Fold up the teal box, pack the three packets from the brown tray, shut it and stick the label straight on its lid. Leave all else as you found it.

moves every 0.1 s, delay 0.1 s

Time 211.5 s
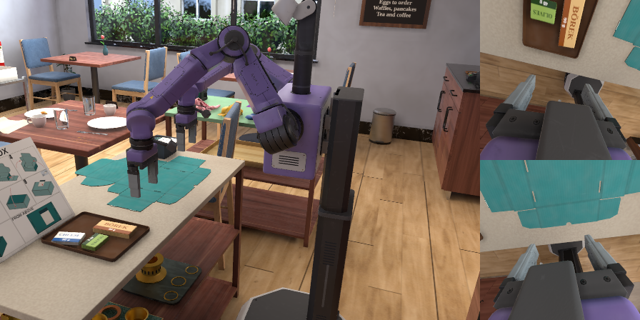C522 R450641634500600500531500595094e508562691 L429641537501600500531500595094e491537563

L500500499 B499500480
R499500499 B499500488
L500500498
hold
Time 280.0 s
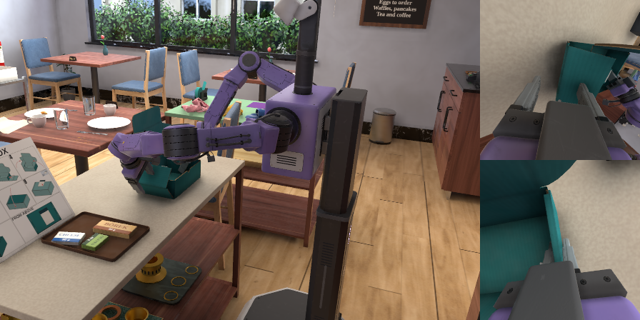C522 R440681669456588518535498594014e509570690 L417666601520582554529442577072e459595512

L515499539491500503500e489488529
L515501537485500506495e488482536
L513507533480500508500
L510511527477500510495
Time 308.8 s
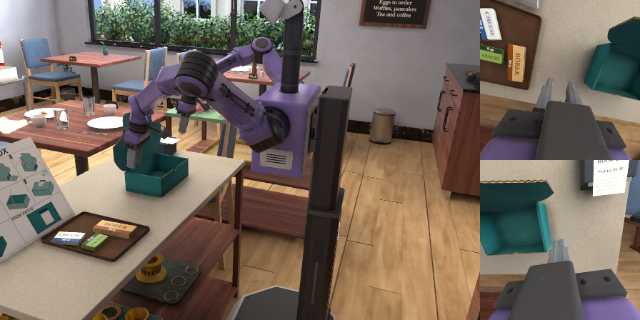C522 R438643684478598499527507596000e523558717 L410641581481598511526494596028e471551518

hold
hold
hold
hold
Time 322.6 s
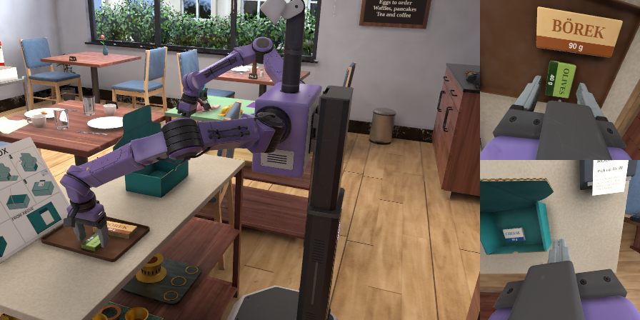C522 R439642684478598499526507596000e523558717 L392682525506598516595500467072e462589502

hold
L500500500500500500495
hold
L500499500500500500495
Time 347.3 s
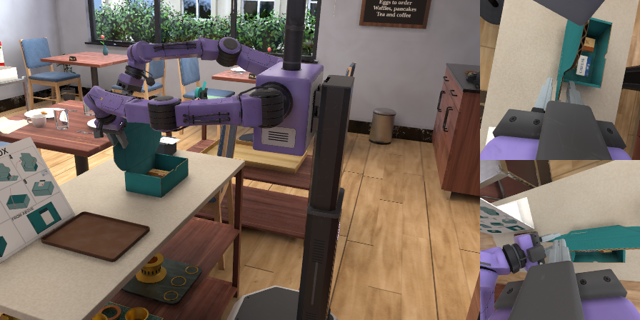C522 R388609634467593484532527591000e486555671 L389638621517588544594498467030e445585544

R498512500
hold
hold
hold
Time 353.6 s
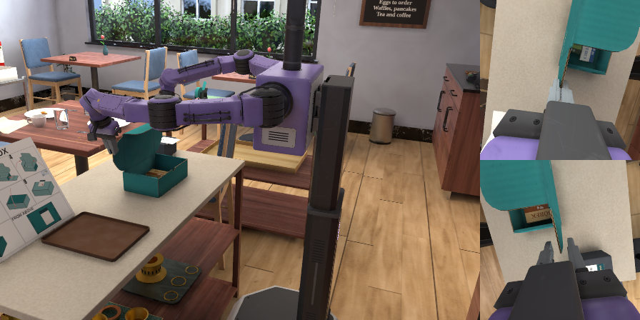C522 R415642688487593465407501537018e504571716 L385642611513593535594499467002e445584542

hold
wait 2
R501500499500501500500 L500501499500499500500
R503500498500506500500 L503501499500494500500e501504490
R506500496500512500500 L507501498500488500500
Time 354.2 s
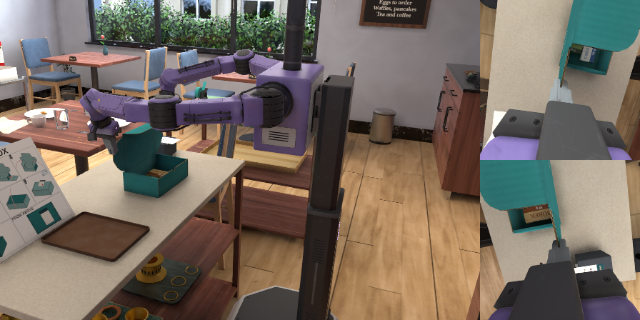C522 R415642688486593465407500537002e504571716 L385642611513593536594500467002e445584541

R510500493500521500500e518489513 L512501497500479500500
R514500490500529499500 L516501496500471499500
R516500487500534499500 L519501497500466499500
R516500485499536499500 L521501499500464499500
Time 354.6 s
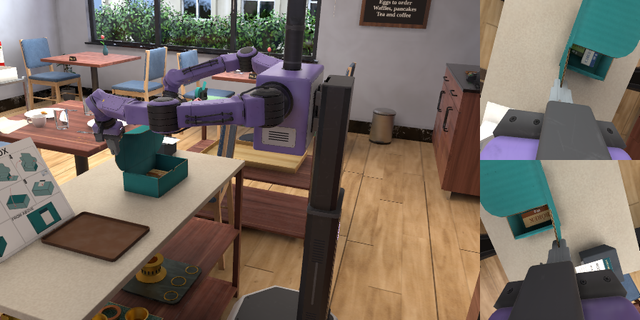C522 R418642687479593469415499553002e508568720 L388642611506593537599500484002e446583533

R514500484500537499500 L522501501500463499500
R513500483500538499500 L522501502500463499500e505489480
R511500481500538499500 L521501505500464498500
R509500481500538499500e491462475 L521501506500464498500
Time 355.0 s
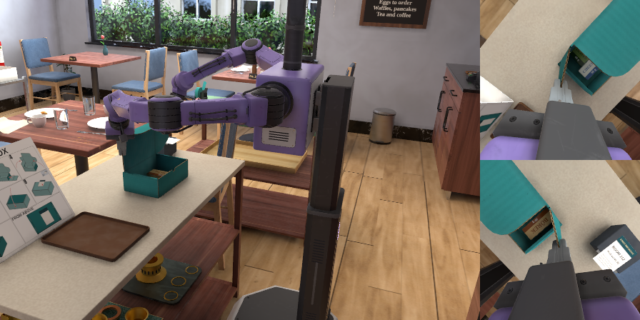C522 R422642683468592479443499582002e513558720 L394642611490593537597501524002e449579524

R507500480500537498500 L520500508500464498500
R505500480500537498500 L519501510500464499500
R503500480500537499500 L518501512500464499500
R502500480500537499500e478468447 L517501514500464499500e495486520
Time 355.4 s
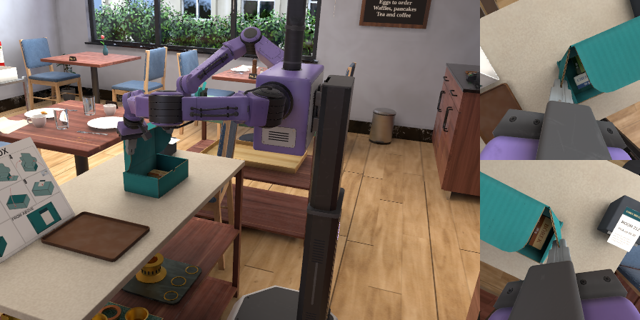C522 R425642677463592492480500598002e510546711 L400642613477593530580500561002e449575523

R501501479501537501500e478471441 L516502515501464500500
R500502479501536503500 L516503514502466502500
R502505480503531508500 L517506512504471506500
R505507483504524512500 L517509507506478509500
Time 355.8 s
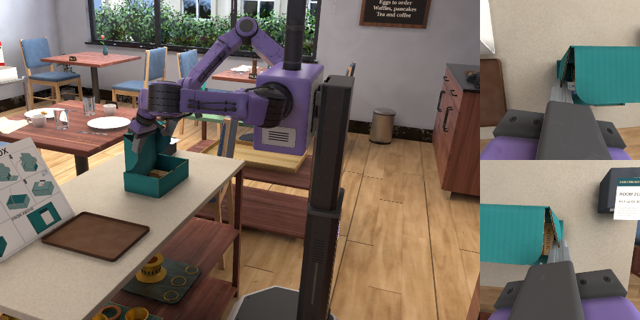C522 R426642671462592508520500598002e504536694 L405642617466592519550501587002e448570529

R509510487506515515500e493482412 L517511502508486512500
R513512491507507515500e496491427 L516513498508494514500
R515514492509503516500e494502462 L516515496508497516500
R516518493510501519500e487516501 L517518495509499519500
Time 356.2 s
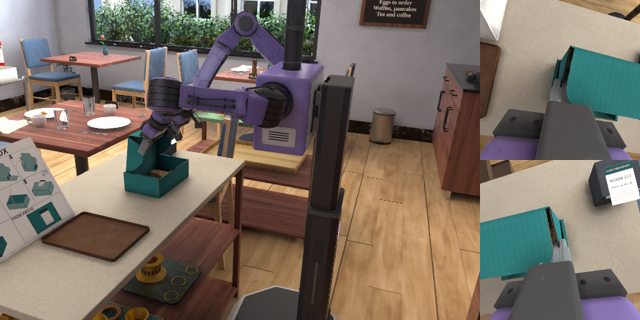C522 R428645666451585520540502591002e502529669 L409645618450585518532499595002e448569531

R515521494510500523500e479528522 L517521495510499522500
R513523492510500524500e473543536 L515523496510499523500
R510522491508499522500e473559556 L513522496509500521500
R508519491507500519500e479569569 L510519497508500517500
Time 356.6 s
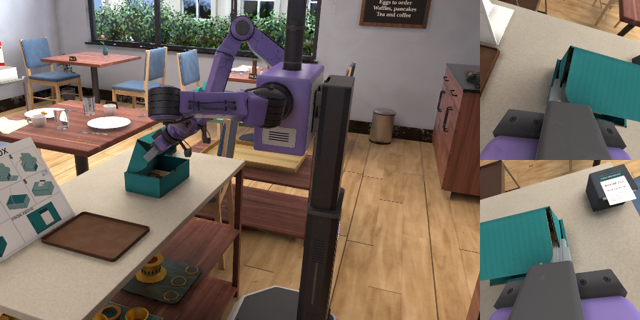C522 R433650665434569528541501591002e497536671 L414650617431569524531498595002e448575528

R506514495505499514500e489566567 L507514498506500513500
R503508498503499508500e497546546 L505508500
Re501524526 L503504501
hold
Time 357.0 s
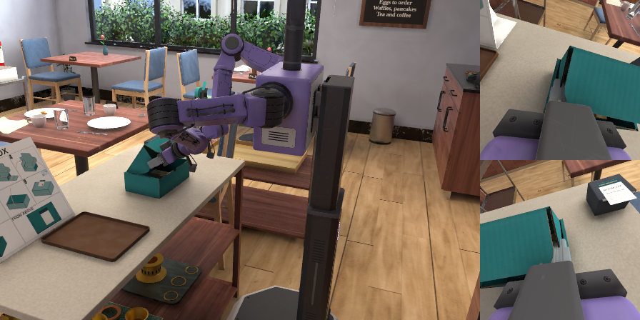C522 R436655663422554533541503591002e491555689 L417655616421554528531496595002e447583529

hold
hold
R499500499500499500514
hold
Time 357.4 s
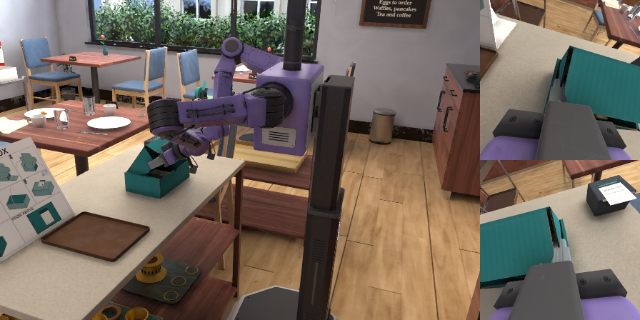C522 R436655663422553533541503591002e491557692 L417655616420553528531496595002e447584529

hold
hold
R500500501
R506501498e500504503
R514504495502499500500e500511508
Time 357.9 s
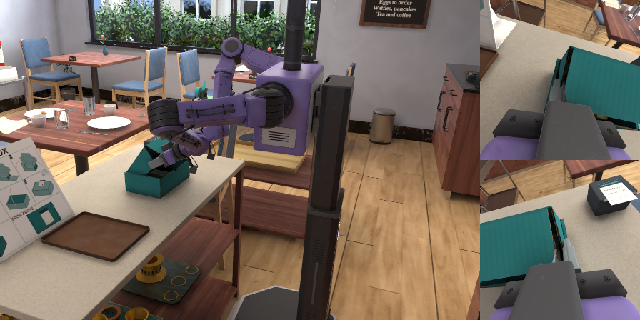C522 R436655663422553532540503592016e491557692 L417655616420553528531496595002e447584529

R522506491e500520513
R525508489e502528520
R522507494e504525521
R518504502500500499500e507517520
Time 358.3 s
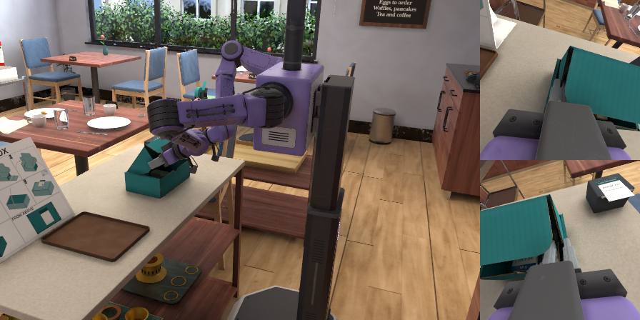C522 R441656661422553533539501592016e491562695 L417655616420553529531496595002e447584529

R512498517498500494500e520502533
R508492531496499487500e535485544
R496481539492495479500
R483470539489490473500
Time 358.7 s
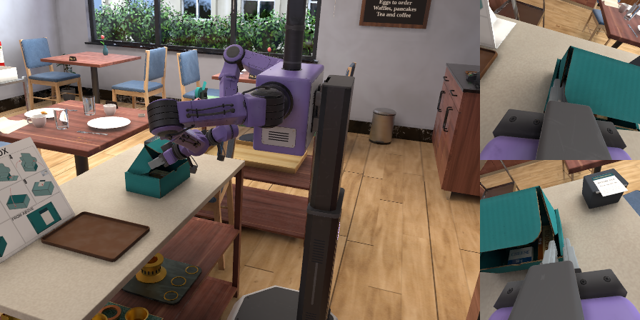C522 R446657664424557532539500592016e495565704 L417655616421553529532496595002e447583529

R470460530486486472500
R463455521485484473500e541449507
R457453510485484475484e523463496
R449455497486482476500e501486492
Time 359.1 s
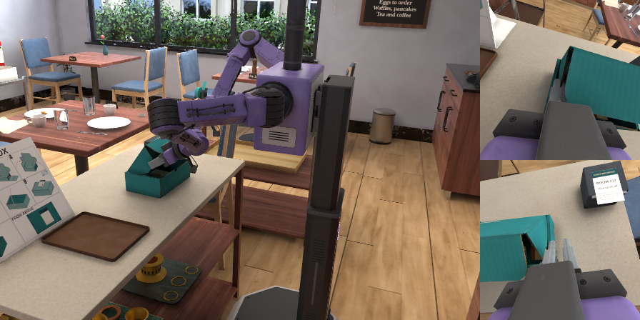C522 R439648675442580518529500596016e511549714 L417655616420553529532496595002e447584529

R446462478487480478500e480507487
R449478456490480481500e463520479
R458493442493481486500
R468503440495484490500
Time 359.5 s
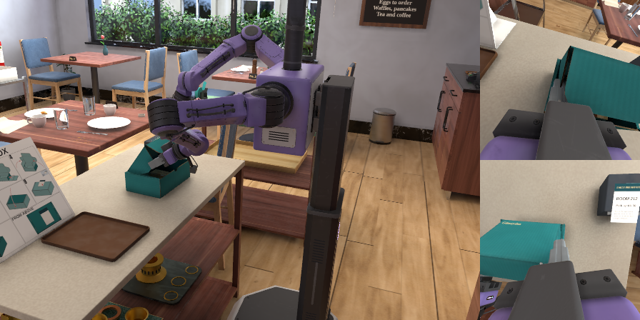C522 R424635672462593498511507599000e509547711 L417655616420553529532496595002e447584529

R479508448497488494500
R492511463
R503512476499496498500
R509512486
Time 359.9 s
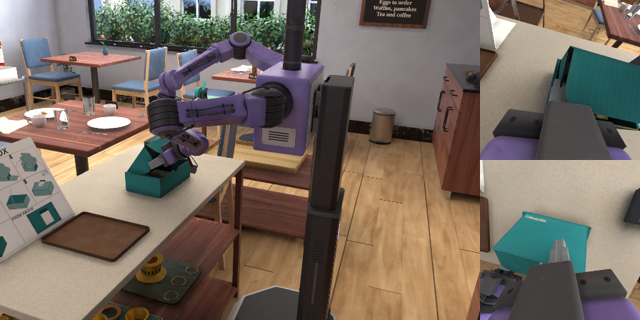C522 R416637654472596490497510599000e497553701 L417655616421553529532496595002e447583529

R511510492
hold
L500501500500500500514
R502502500
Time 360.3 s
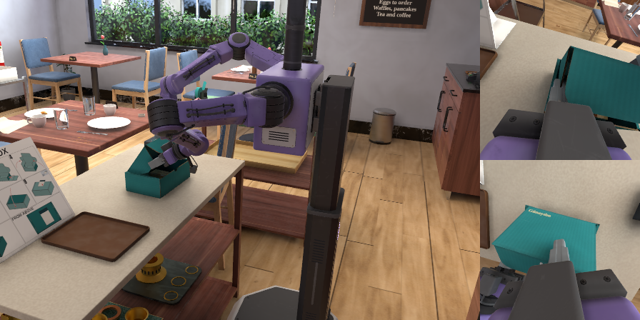C522 R418640651473596489496511599000e497553700 L417655616420553529532496595002e447584529

hold
hold
L502500499499501500500
L508502495498503501500
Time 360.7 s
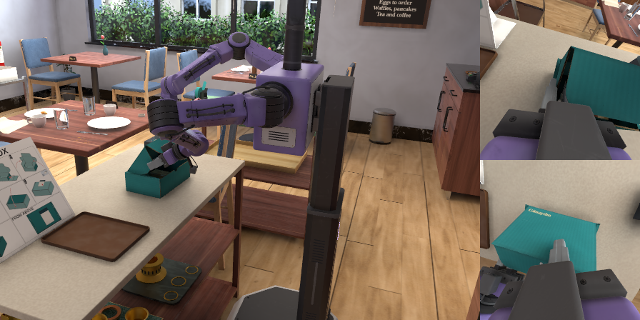C522 R419640651473596489496511599000e497552700 L417655616420553529532496595016e447584529

L514504491498505501500
L520507489
L520507488
L514505486
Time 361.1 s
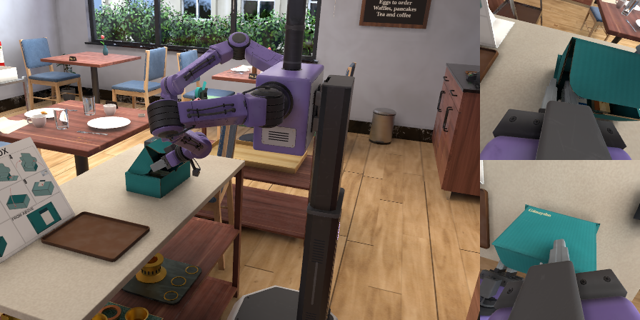C522 R419640651473596489496511599000e497552700 L421657614421553531536498593016e448584527

L504501482498500498500
L490495475495501492500
L483483471491505485500
L488463471487512479500e524445451
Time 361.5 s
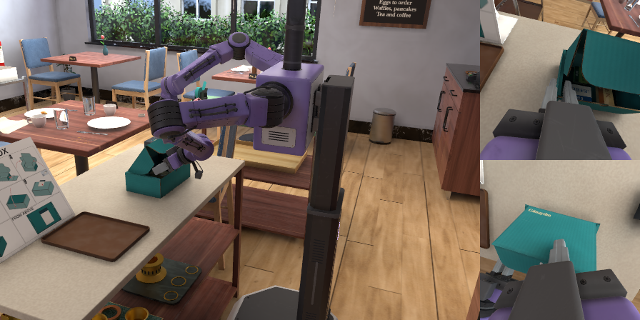C522 R419640651473596489496511599000e497553700 L423657608424557530536499593016e449583523

L502446484486520478484e528441454
Re500503502 L518439507488527480500
L529447533492530485500
R502501499 L533467557496529492500
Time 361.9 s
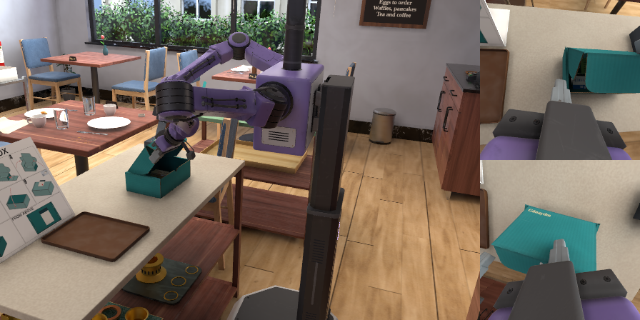C522 R419640650473596489496510599000e497553700 L423642603445576534554501584000e457566509

R503503499 L532486570499526497500
R505505498 L529499570500521500500
R506506498 L524509558501516500500
R507507497 L516524536501510500500
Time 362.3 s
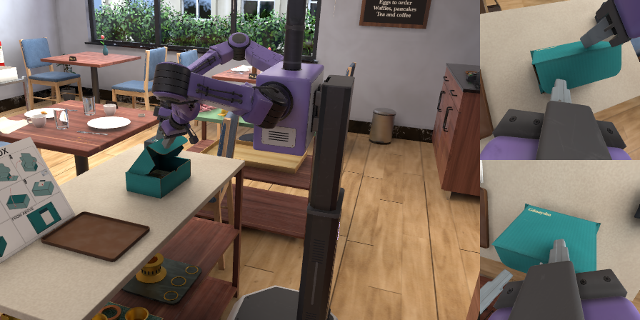C522 R420641650473596489496511599000e497553700 L431637623459579545575500567000e454558520

R508508497 L509538515
R508509496 L504545501
R509509496 L502543495
R509509496 L499536496
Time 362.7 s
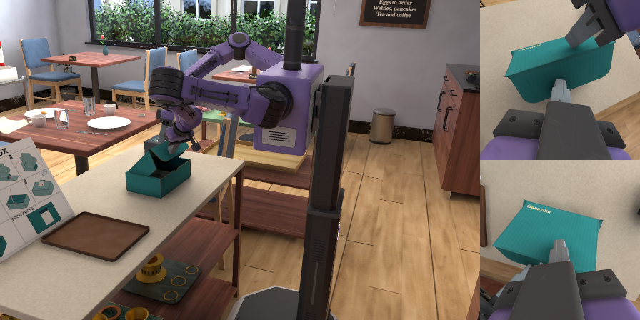C522 R422643649473596489496510599000e497553700 L434647629462579548579500562000e449562529

R509510496 L497528499
R509513496 L497522500
R510515496 L500519500
R510517495 L502516499
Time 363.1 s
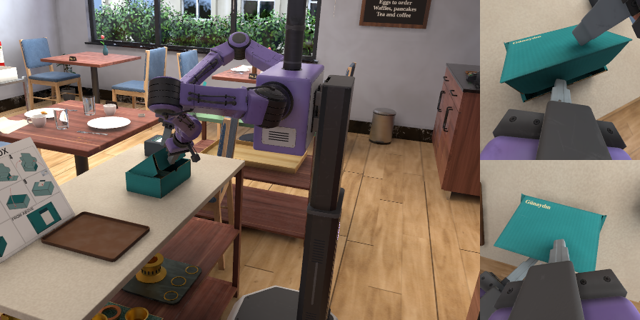C522 R425646648473596489496510599000e497552700 L434656629463579549579499562000e448569530

R510518495e497505499 L504514498
R510520495 L505511498
R509520496 L507506494500498499500
R508521497 L509497484499495496500
